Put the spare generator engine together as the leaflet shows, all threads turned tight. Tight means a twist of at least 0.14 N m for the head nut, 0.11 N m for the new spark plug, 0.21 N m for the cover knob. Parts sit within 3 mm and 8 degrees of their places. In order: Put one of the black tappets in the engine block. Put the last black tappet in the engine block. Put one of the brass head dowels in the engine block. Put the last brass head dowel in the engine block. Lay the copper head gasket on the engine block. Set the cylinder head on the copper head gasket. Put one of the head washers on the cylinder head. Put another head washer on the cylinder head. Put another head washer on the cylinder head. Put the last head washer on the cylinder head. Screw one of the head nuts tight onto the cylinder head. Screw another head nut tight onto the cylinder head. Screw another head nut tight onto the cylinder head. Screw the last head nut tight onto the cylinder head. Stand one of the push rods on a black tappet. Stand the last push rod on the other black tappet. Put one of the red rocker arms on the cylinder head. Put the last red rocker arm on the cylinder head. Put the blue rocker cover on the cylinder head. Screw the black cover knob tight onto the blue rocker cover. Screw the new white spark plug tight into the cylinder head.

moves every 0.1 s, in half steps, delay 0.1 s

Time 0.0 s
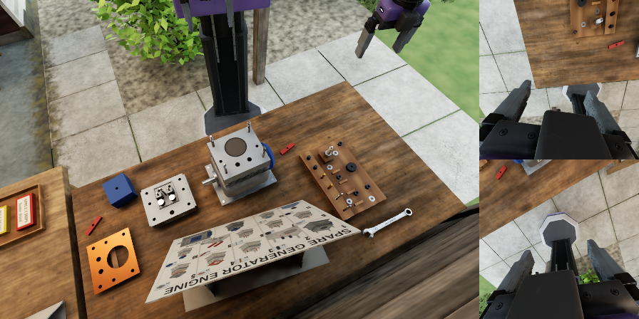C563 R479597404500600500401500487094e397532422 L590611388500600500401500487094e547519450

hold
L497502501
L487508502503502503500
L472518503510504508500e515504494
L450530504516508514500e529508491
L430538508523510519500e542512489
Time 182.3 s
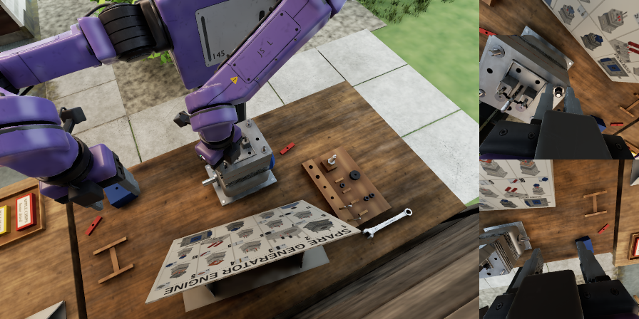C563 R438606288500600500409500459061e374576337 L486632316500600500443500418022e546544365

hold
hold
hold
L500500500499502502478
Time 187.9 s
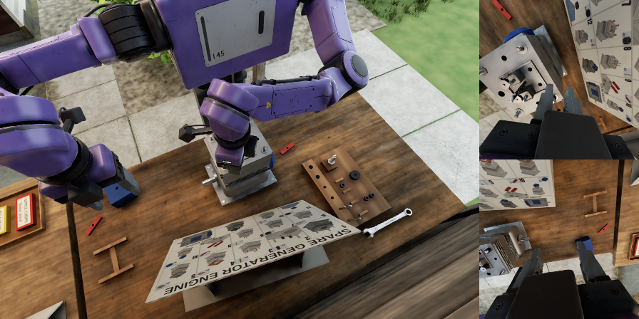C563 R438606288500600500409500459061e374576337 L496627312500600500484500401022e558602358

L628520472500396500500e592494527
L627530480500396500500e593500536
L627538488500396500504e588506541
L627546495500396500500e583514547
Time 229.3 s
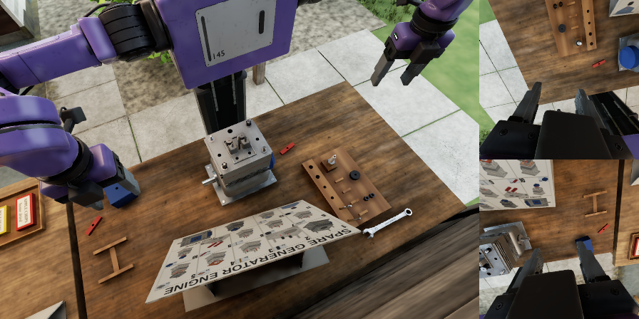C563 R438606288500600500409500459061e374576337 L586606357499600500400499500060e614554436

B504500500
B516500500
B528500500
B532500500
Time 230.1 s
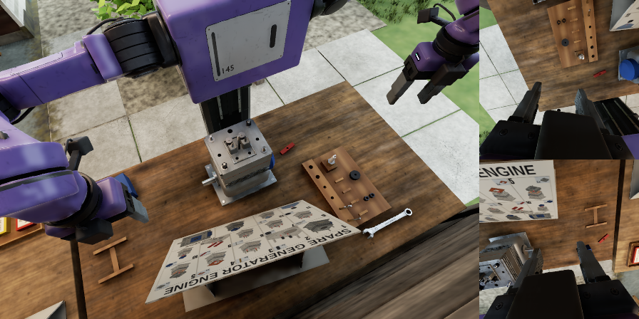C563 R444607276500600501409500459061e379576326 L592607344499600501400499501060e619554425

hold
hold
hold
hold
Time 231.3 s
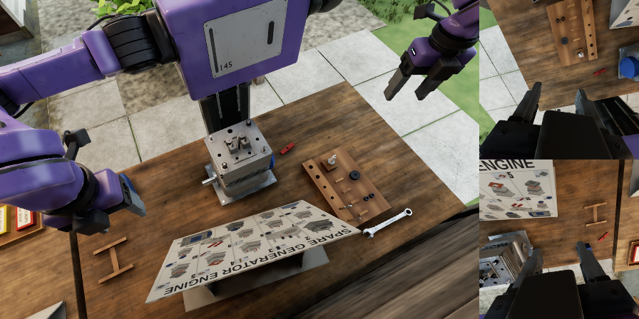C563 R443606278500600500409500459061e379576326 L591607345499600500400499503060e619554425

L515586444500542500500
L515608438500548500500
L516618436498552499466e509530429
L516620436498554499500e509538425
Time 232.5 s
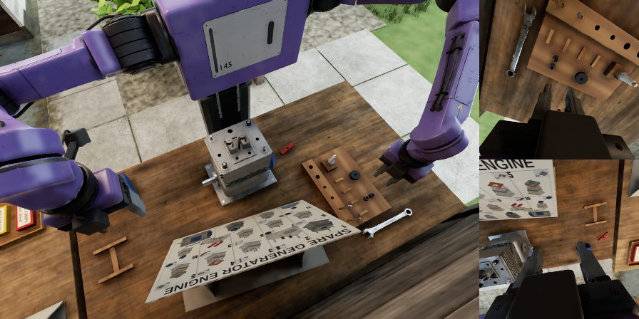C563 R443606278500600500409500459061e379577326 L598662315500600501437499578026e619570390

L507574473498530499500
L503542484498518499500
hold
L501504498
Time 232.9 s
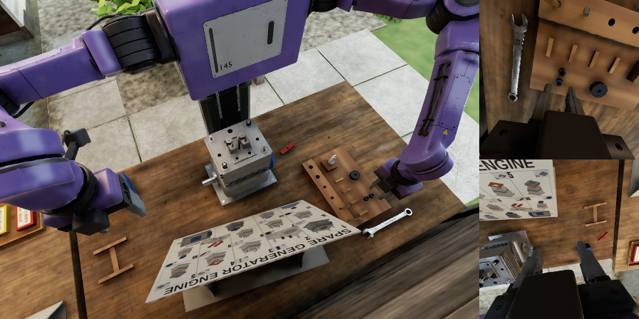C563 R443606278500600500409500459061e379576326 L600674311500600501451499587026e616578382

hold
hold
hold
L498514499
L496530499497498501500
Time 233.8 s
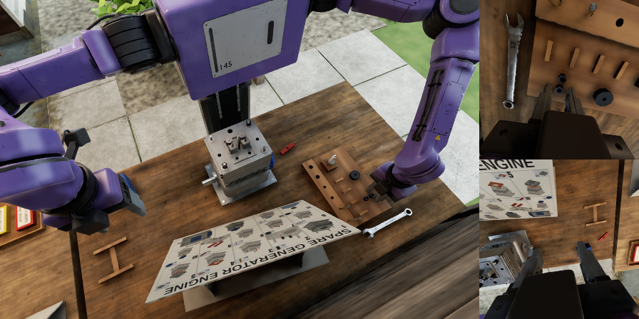C563 R443606278500600500409500459061e379576326 L599680311500600499451500587026e615581381

hold
hold
L500500500500500500494
hold
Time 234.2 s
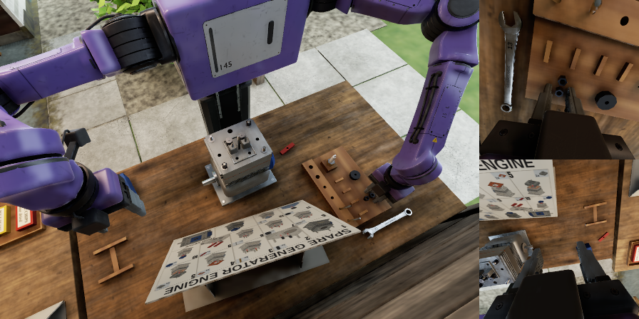C563 R443606278500600500409500459061e379576326 L599681311500600500451500587026e615581380

L500500500500500500494
hold
L500500500500500500495
hold
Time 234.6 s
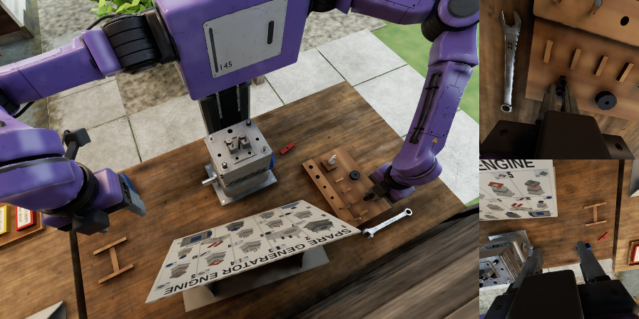C563 R443606278500600500409500459061e379576326 L599681311500600500451500587014e615582380

hold
hold
L500500500500500500496
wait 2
L499486502
L497472501500496500500e506488513
L482454504500478500500e506476513
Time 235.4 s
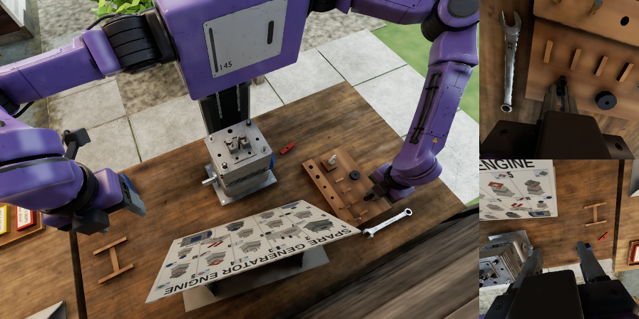C563 R443606278500600500409500459061e379576326 L599681311500600500451500587012e615581380

L459442509500456500500e503462510
L428430513500430500500e496444501
L407424519502412501500e489434494
L392422520502402501500e481430487
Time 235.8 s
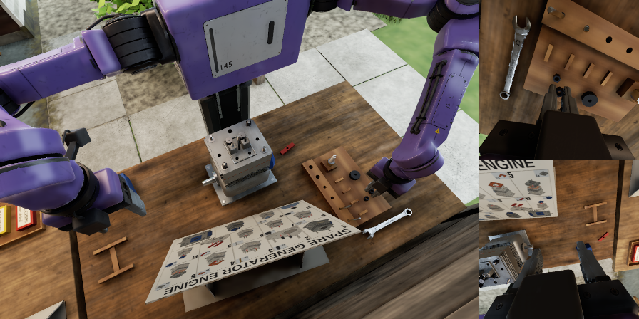C563 R443606278500600500409500459061e379577326 L594672312500600499434501575012e616576382

L387422522502400501500
L384424524501400503500
L384424524501398503500e457418477
L384424524501398503500e449414476
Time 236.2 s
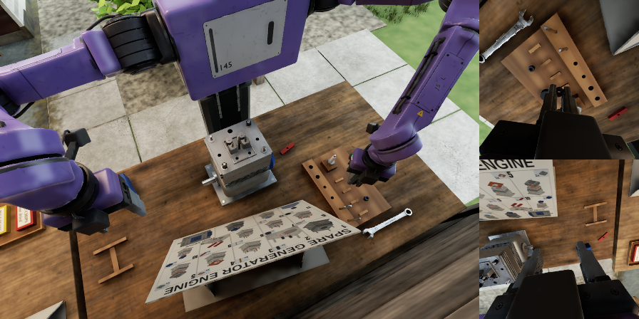C563 R443606278500600500409500459061e379577326 L575659315500600499404501527012e612563379

L384426524502398501500e440416473
L382428523502398501500e428412475
L382428525502398501500e419412478
L380430524501398503500e410412486
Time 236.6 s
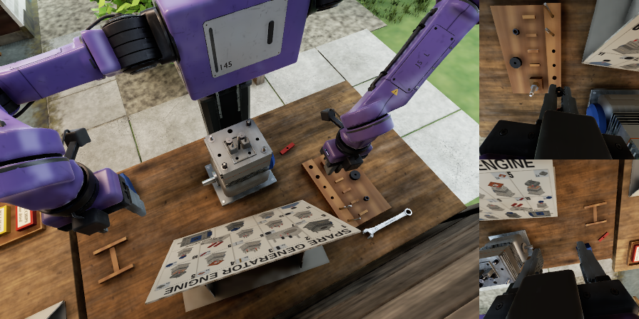C563 R443606278500600500409500459061e379576326 L556646319500600499405500469012e602549375

L380430524499398502500e401414492
L380432522499398502500e395418498
L380432522500398500500e388422506
L382436523501400503500e388432512
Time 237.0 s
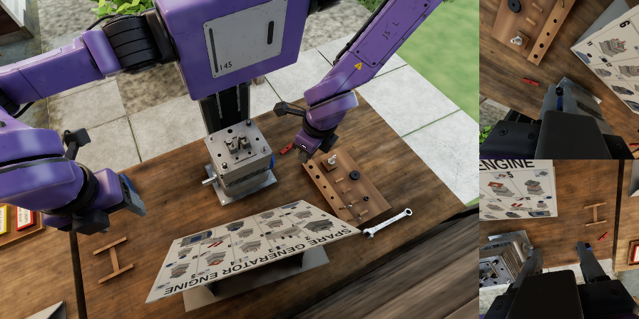C563 R443606278500600500409500459061e379576326 L536635323500600499439500421012e585534373

L387442522501406503500e390442517
L405460518501422503500e410458516
L430478514499442502500e428474511
L459492507499466502500
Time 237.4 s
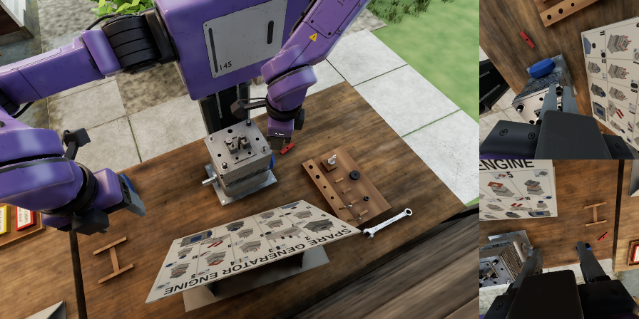C563 R442606278500600500409500459061e379576326 L517625327500600500490500401012e567523376

hold
hold
hold
hold
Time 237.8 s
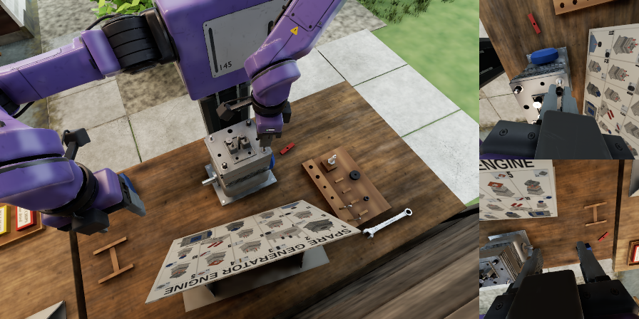C563 R443606278500600500409500459061e379576326 L511624328500600499505499400012e562521377

L499500502
hold
hold
L500508500
L501516498
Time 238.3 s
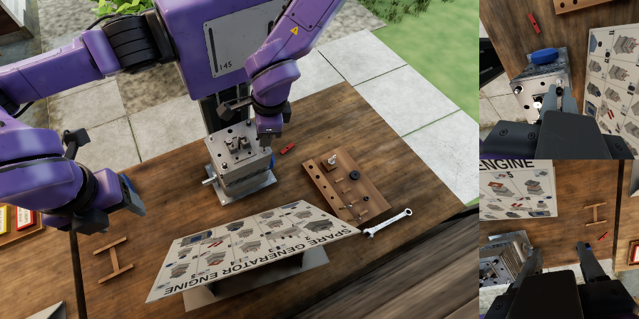C563 R443606278500600500409500459061e379576326 L511624328499600499505499400012e562521377

L499524497
L499526497
L499522497
L500520500
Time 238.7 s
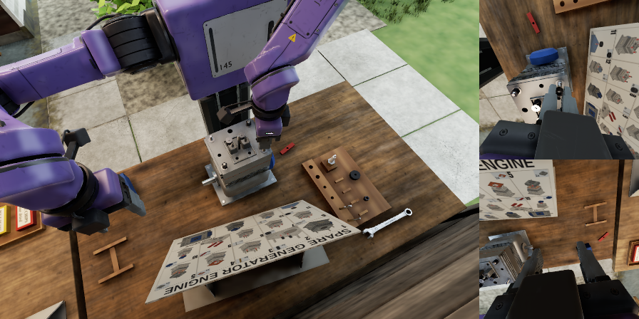C563 R443606278500600500409500459061e379576326 L511627328500600499505499400012e560522375

L502520501
L501522503
L500516500
L500508500
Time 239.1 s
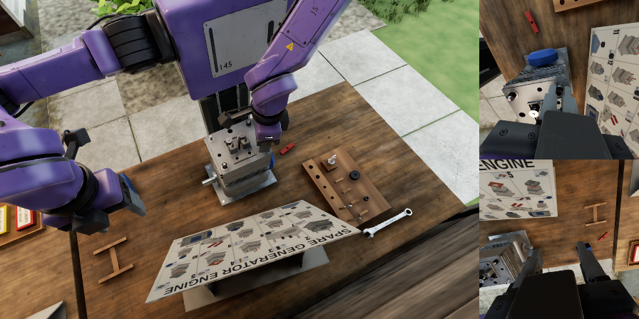C563 R443606278500600500409500459061e379576326 L511631328499600499505499400012e559523373

hold
L499502502500500500500
hold
hold
L499502502500546500500e529516484
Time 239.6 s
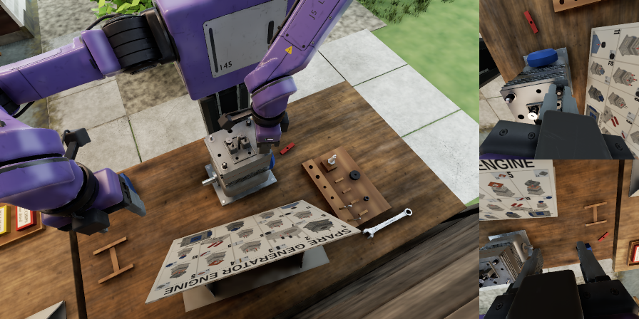C563 R443606278500600500409500459061e379576326 L511631328500600499505499400012e559524373

L499502504501592498500
L499502504500628500500e569544466
L501502504500640500500
L501502504502642501500e571558465
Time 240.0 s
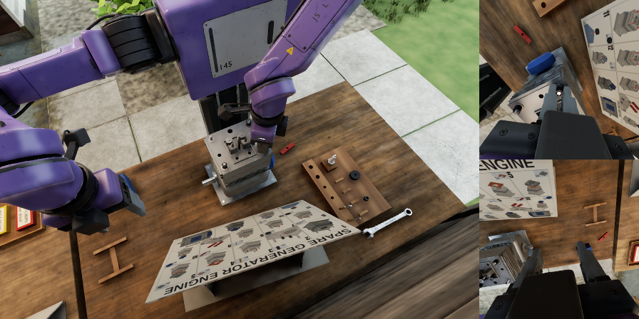C563 R443606278500600500409500459061e379576326 L511631328500600499465499406012e564527370

L501502504502644501500
L501502503502644501500e564566469
L501502503500644500500e557568471
L501502503500642500500
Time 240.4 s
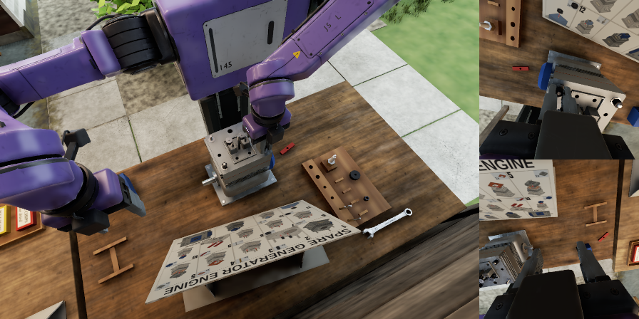C563 R443606278500600500409500459061e379576326 L512632328500600499407500462012e575536365

L501502503500642500500e546568476
L501502503500642500500
L502502501500644500500e539572479
L502502501500644500500
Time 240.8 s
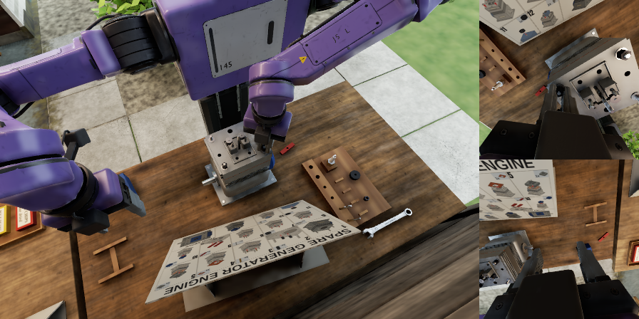C563 R443606278500600500409500459061e379576326 L512632328500600499409500542012e584547361

L502502501500644500500e529570484
L502502501500642500500e524568487
L502502501500642500500e518574485
L500502500500644500500
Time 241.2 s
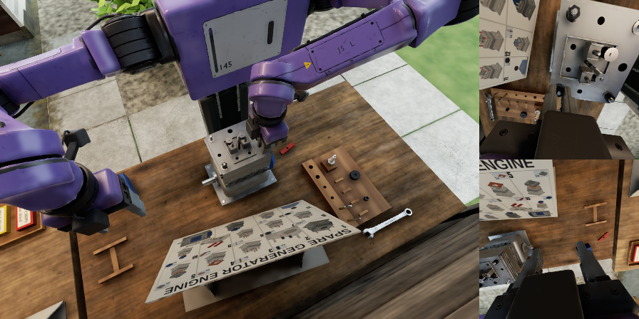C563 R443606278500600500409500459061e379576326 L512632328500600500470500595012e589558358

L500502500500644500500e512566489
L500502500500644500500e506568489
L500502500500642500500
L498502499500642500500e504566493
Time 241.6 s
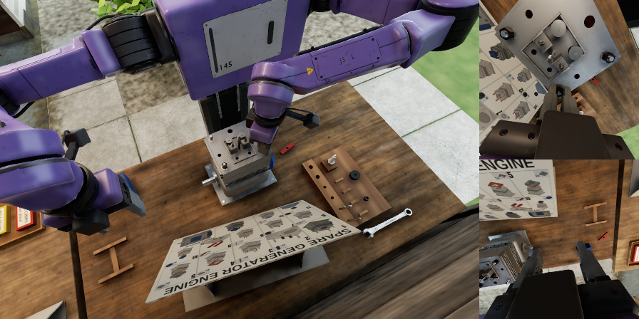C563 R443606278500600500409500459061e379577326 L512632328500600500550500586012e591569356

L498502499500642500500
L498502499500644500500e498568495
L497502501500644500500
L497502501500644500500e494570498
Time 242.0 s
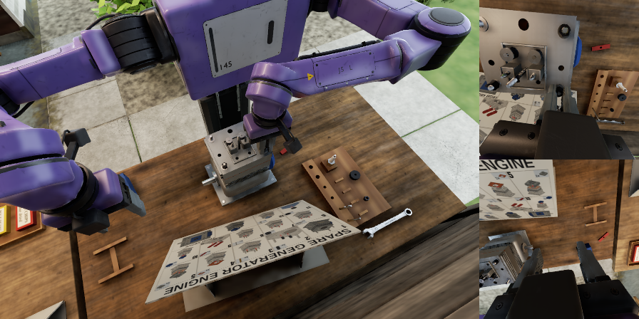C563 R443606278500600500409500459061e379576326 L512632327500600500598500522012e591579355

L497502501499644502500
L497502501499644502500e489566501
L497502501499642502500e487564502
L499502504500642500500e486566504
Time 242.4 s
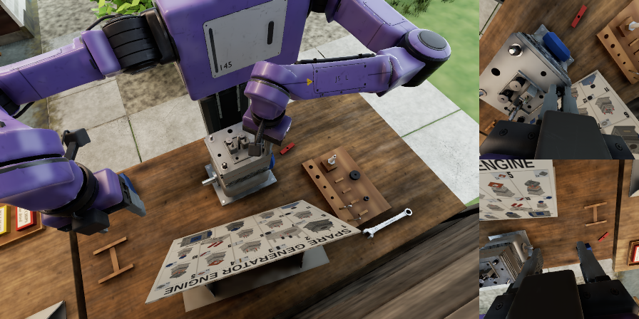C563 R443606278500600500409500459061e379577326 L512632327500600500582500442012e590589355

L499502504499642502500
L499502504500644500500e480568508
L499502504500636500500
L499502502500598500500
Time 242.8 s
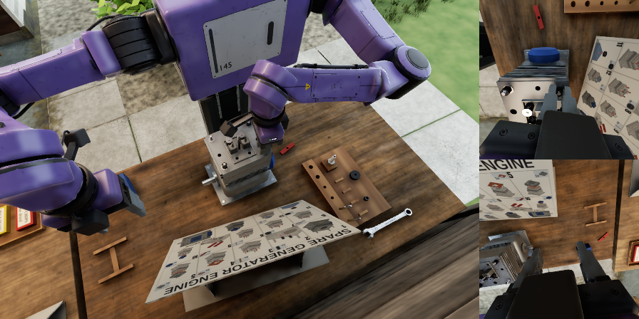C563 R443606278500600500409500459061e379577326 L511632328500600500513500401012e587600356

L499502502
hold
hold
hold
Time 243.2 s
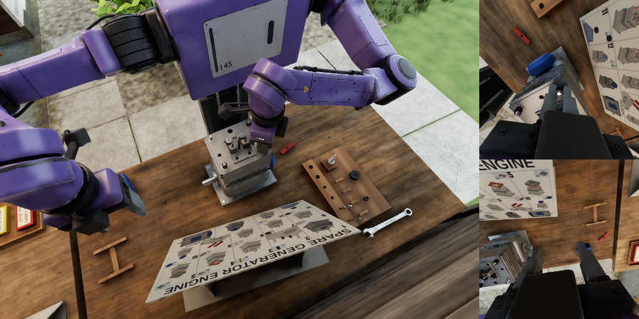C563 R443606278500600500409500459061e379576326 L511632328500600499471500404012e585605356

L499502502500500500510
hold
hold
hold
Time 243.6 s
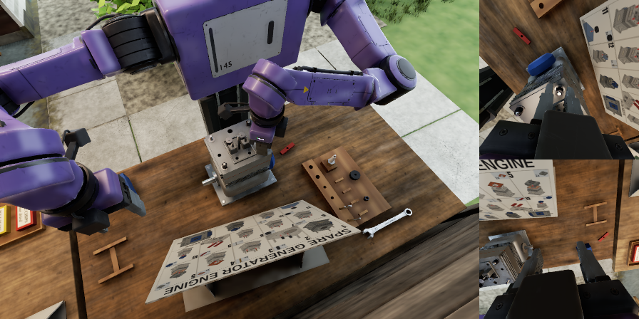C563 R443606278500600500409500459061e379576326 L511632328501600500470500404022e585605356

L500500500499492502500
L501498498499454502500
L503498499500410500500e514466496
L503498499502374501500
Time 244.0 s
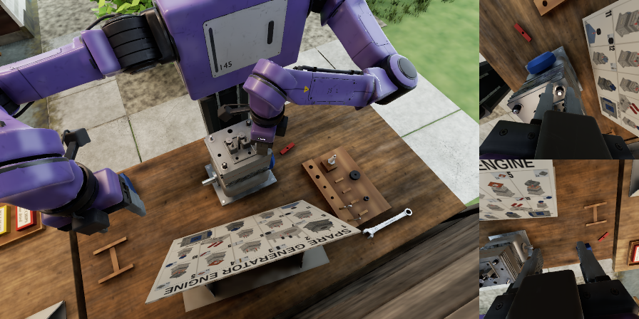C563 R443606278500600500409500459061e379576326 L511632328500600499483499401022e586604356

L503498499502360501500
L503498499500358500500e522440497
L502498501500358500500
L501498503500358500500e513440498
